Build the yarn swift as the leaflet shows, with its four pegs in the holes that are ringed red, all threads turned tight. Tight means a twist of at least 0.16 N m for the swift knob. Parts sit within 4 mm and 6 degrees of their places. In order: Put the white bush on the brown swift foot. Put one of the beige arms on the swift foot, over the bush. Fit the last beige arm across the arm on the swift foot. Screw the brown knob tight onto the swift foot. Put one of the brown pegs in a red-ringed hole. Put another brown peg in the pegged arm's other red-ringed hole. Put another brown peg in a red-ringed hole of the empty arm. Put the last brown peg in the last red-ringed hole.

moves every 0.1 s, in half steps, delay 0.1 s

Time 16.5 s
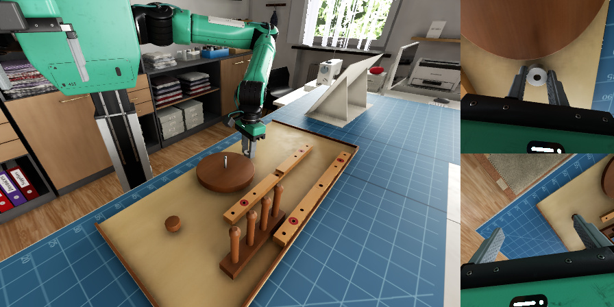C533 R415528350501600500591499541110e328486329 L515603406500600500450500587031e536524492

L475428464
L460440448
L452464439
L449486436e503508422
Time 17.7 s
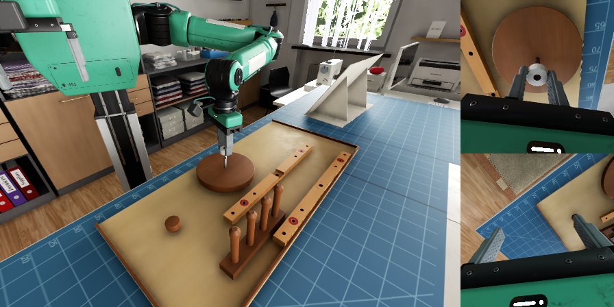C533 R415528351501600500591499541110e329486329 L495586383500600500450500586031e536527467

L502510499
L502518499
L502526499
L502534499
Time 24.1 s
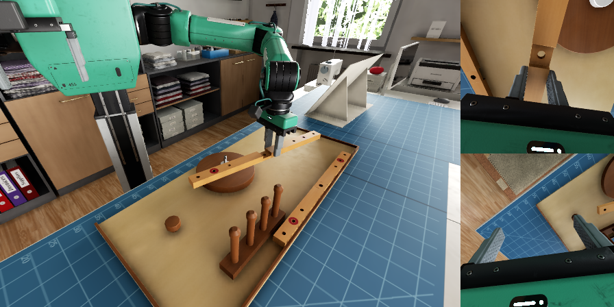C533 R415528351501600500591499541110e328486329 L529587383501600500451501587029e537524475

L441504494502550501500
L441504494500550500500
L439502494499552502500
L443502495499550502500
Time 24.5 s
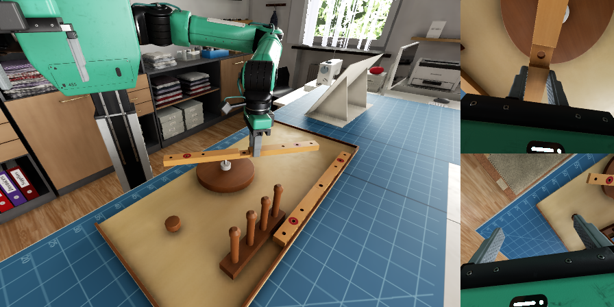C533 R415528350501600500591499541110e328486329 L516586382501600500488500599029e537525472

L450504494499544502500
L464504494499530502500
L482504497501516502500
L494504498
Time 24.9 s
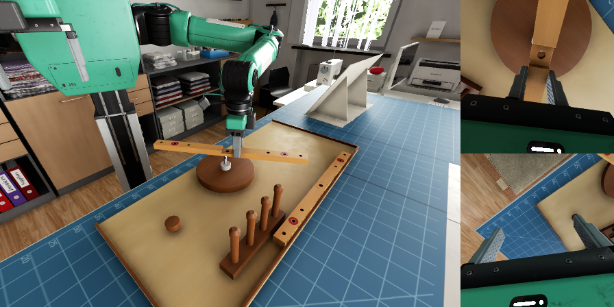C533 R415528350501600500591499541110e329486329 L504586381500600499522500598029e536526468

hold
L502502499500500500500
hold
L502504499
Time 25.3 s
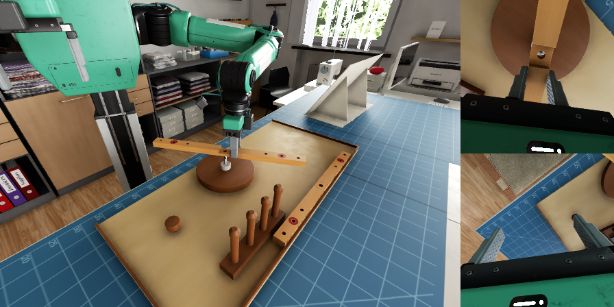C533 R415528351501600500591499541110e329486329 L503586381500600500523500597029e536526468

L505508497
L505514497
L502520499
L502526499
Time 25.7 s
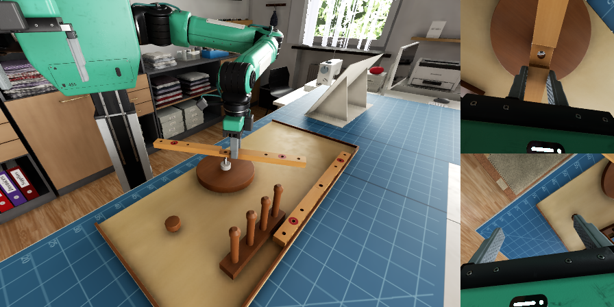C533 R415528350501600500591499541110e329486329 L503588381500600500523500597029e536527468

L502530499
L502530499
L502528499e500498494
L502524499
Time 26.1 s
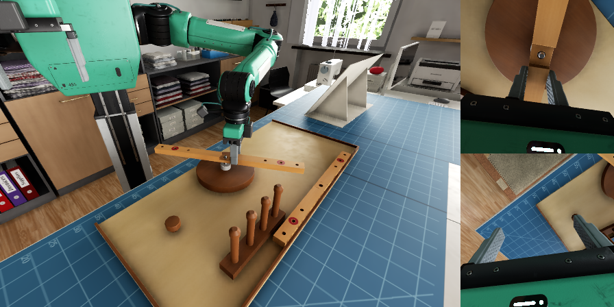C533 R415528350501600500591499541110e329486329 L503593381500600500523500597029e536529467

L502516499
L502508499
hold
hold
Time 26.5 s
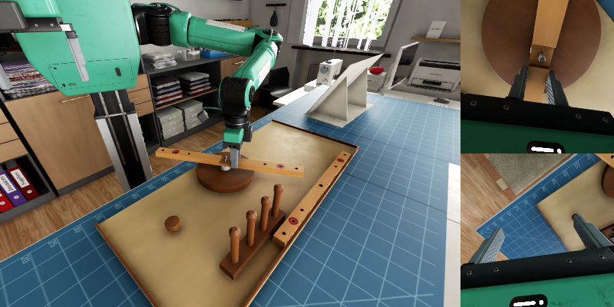C533 R415528351501600500591499541110e329486329 L503596381500600500523500597029e536529467

L502508499500500500517
hold
hold
hold
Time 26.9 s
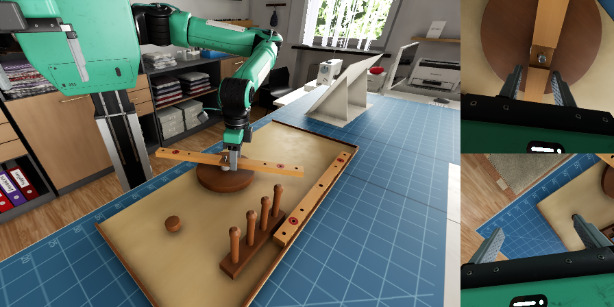C533 R415528350501600500591499541110e329486329 L503596381500600500523500597046e536529467

L502500499
L502482499
L502464499
L504470499
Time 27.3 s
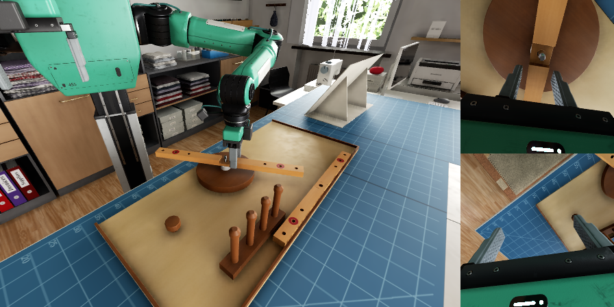C533 R415528351501600500591499541110e329486329 L503593381500600500523500597046e536528467

L507488498500498500510
L520500495500492500500
L539504492500482500500
L568506488501470502500
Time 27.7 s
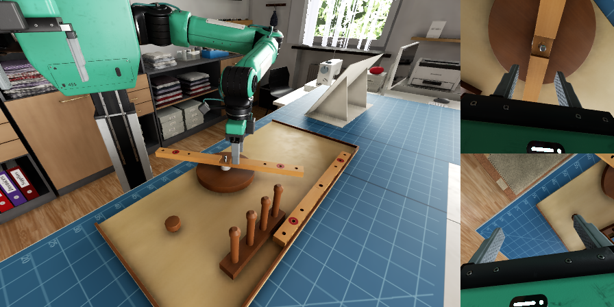C533 R415528350501600500591499541110e329486329 L506590380501600500519500598056e536527468

L590504483501460502500
L601504480500456500500
L601506478501454498500
L601504478501452498500
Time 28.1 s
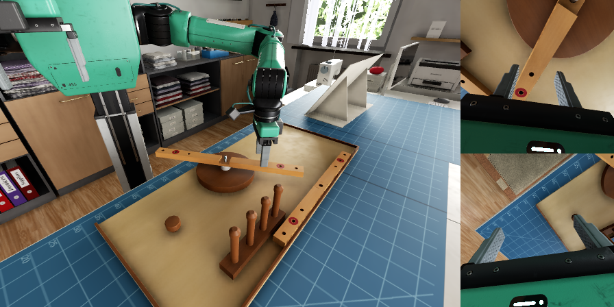C533 R415528351501600500591499541110e329486329 L525590377500600500489500599056e536527468

L601504478498452499500
L601504480498454499500
L603504481501454498500
L603504479501454498500e496492468
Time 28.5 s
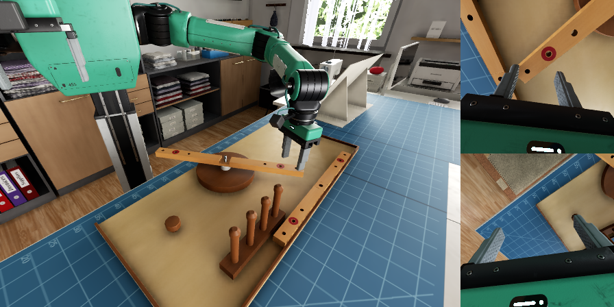C533 R415528351501600500591499541110e328486329 L547590373499600500454500589056e536527465

L600508478501456498500e495488465
L586524480501462498500e493496467
L568540486501470498500e492506469
L540542490501482498500e492512483
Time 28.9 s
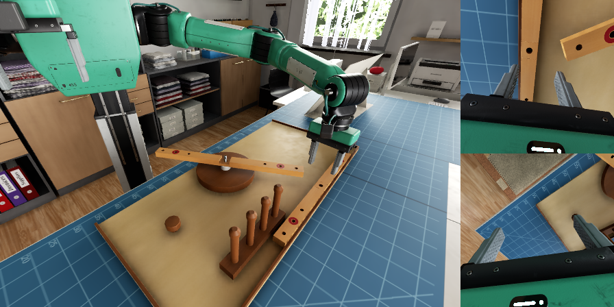C533 R415528350501600500591499541110e328486329 L566593370500600500429500570056e534528455

L516534494e498504499
L505520497e504496509
hold
L505504497
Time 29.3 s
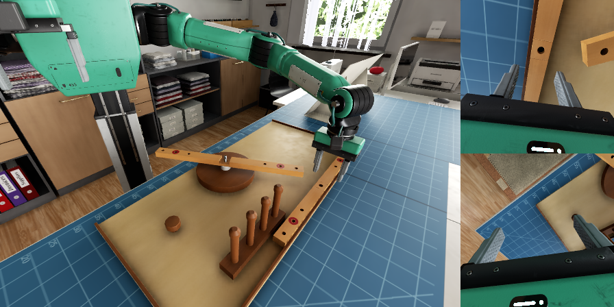C533 R415528351501600500591499541110e328486329 L569598369500600500425500566056e533530451

hold
hold
L502512499
L502520499
L504530499
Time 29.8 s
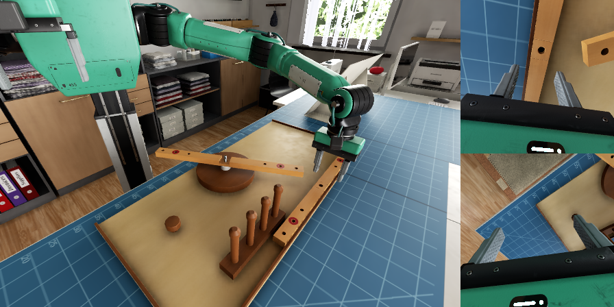C533 R415528350501600500591499541110e328486329 L569598369500600500425500566056e533530451

L505534497
L505526497
L504514499
hold
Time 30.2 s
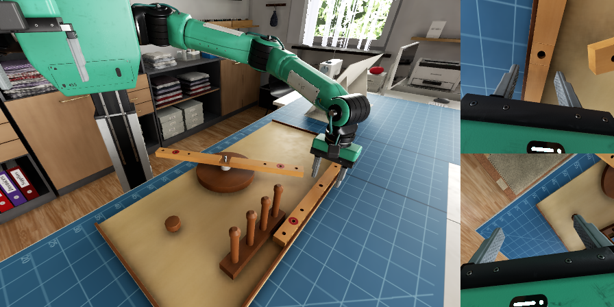C533 R415528350501600500591499541110e328486329 L569603369500600500425500566056e532533450

hold
L503504497499500502466
hold
L505506497
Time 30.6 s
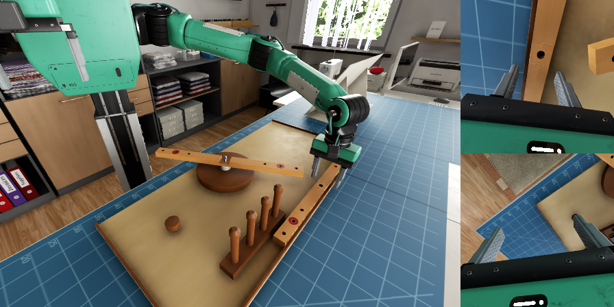C533 R415528351501600500591499541110e328486329 L569603369500600500425500566040e532533450

hold
hold
L505506497500500500492
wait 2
L505496497
L505480497
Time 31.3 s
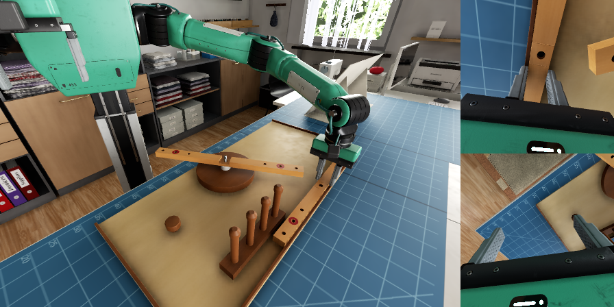C533 R415528351501600500591499541110e328486329 L569603369500600500425500566029e532533450

L505452497
L505430497
L502418499
L502418499
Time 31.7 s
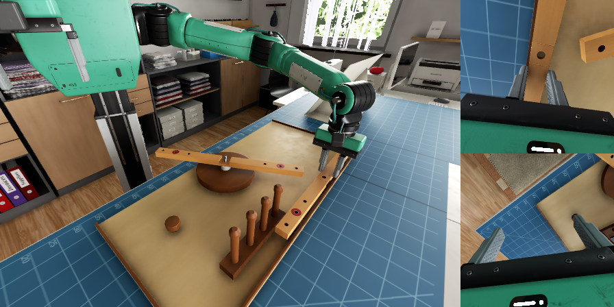C533 R415528350501600500591499541110e328486329 L569593369500600500425500566029e533529452

L505422497
L503432497
L494456498500498500500
L480480505500494500500
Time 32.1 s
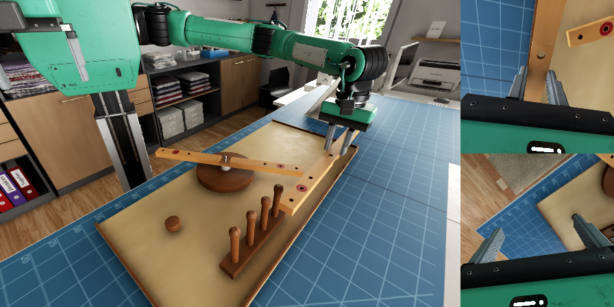C533 R415528350501600500591499541110e328486329 L569576369500600500425500566029e535522454

L450496515499488502500
L421502522499484502500
L405504528500482500500
L398504530500482500500
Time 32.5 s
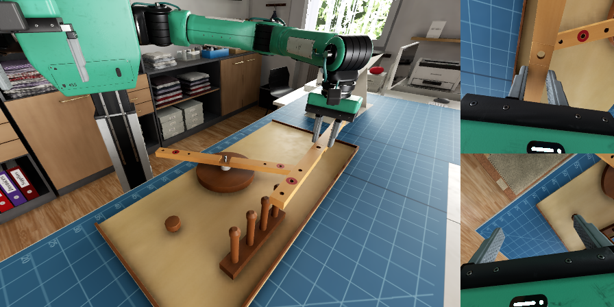C533 R415528350501600500591499541110e328486329 L558572372501600500420501560029e536521462

L396504530501480502500
L398506530501480504500
L399516528499480502500
L398526530499480502500
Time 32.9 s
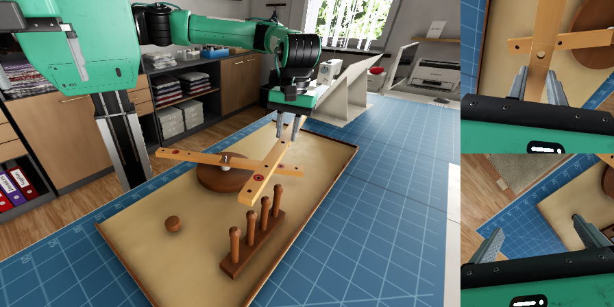C533 R415528350501600500591499541110e328486329 L535572379501600500412501547029e537521471

L398532530499480502500
L398538530501480502500e500504508
L401538529501482502500e499506498
L410536525499484502500e498506491
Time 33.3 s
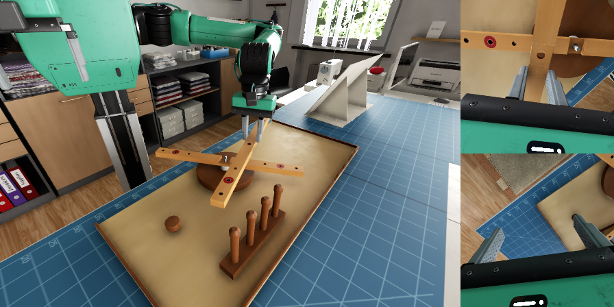C533 R415528351501600500591499541110e328486329 L512578386501600500406501533029e537523476

L438528516500488500500
L469518508499494502500
L489510503499498502500
hold
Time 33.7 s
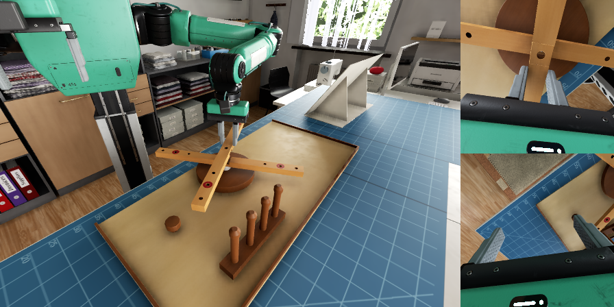C533 R415528350501600500591499541110e329486329 L498584390500600500403501524029e537525475

hold
hold
L505506497
L505512497
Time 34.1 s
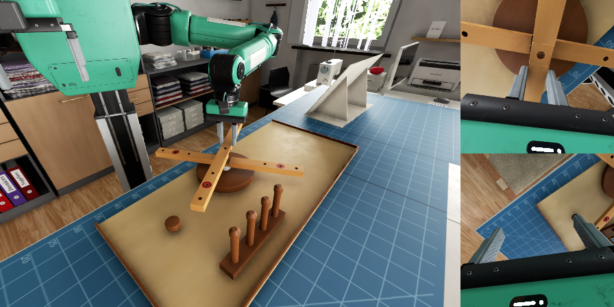C533 R415528351501600500591499541110e329486329 L497584391500600500403500524029e537525475

L505522497
L505526497
L502522499
L502516499
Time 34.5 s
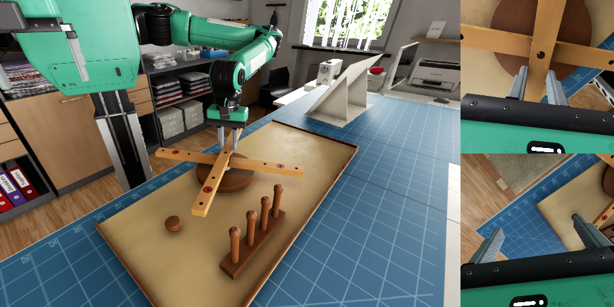C533 R415528350501600500591499541110e329486329 L497589390500600500403500524029e537526475

L502510499
hold
hold
L504508499
L504512499
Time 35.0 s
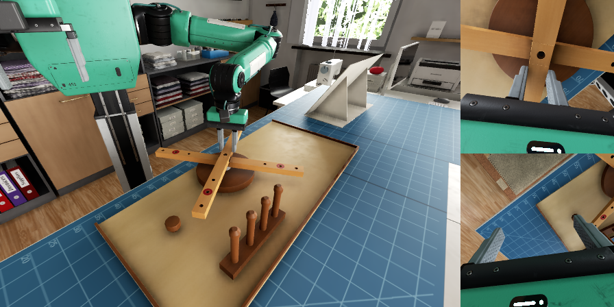C533 R415528350501600500591499541110e329486329 L497590390500600500403500524029e537527475

L502512499
L502510499
L502508499
L503508497
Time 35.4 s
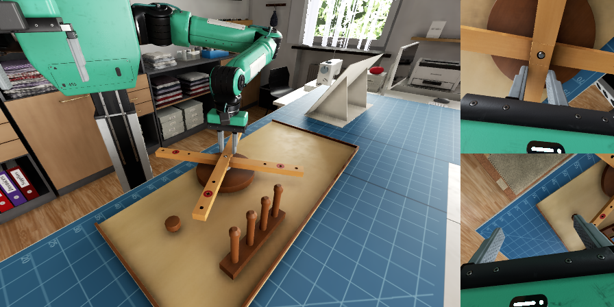C533 R415528350501600500591499541110e329486329 L498591390500600500403500524029e537527475

hold
hold
hold
L502506499
L502508499500498500500
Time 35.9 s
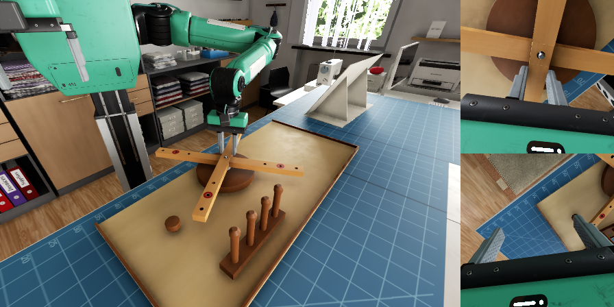C533 R415528351501600500591499541110e329486329 L497592390500600500403500524029e537528474

L504510499
L504510499500500500517
hold
hold
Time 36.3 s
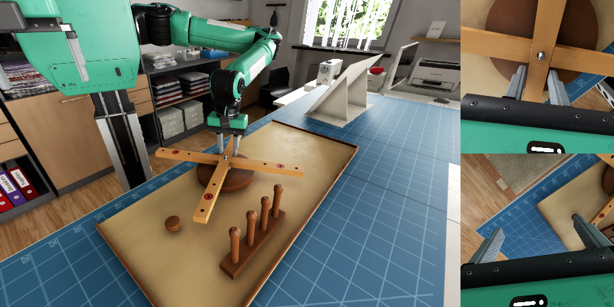C533 R415528350501600500591499541110e329486329 L498593390500600500403500523045e536528474

L502504499
L502500499
L502482499
L501466496
L493474481500492500500
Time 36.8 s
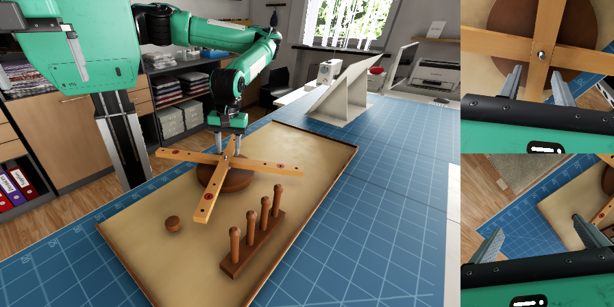C533 R415528350501600500591499541110e329486329 L498590390500600500403501523046e537527475

L483490462500484500510
L469500433502474501500
L458504412502464501500
L451504399500458500500
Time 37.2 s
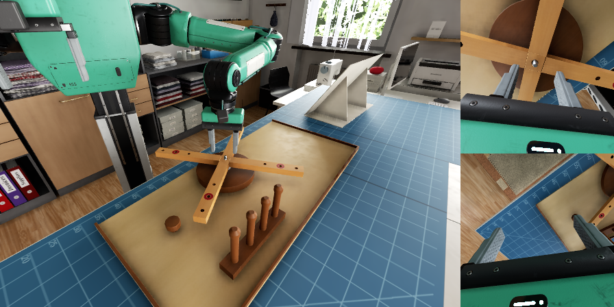C533 R415528351501600500591499541110e329486329 L493587383500600500401500512056e536529465

L451504399498458499500e467512387
L450504401498458499500e460506387
L450504403500458500500
L450508401500458500500
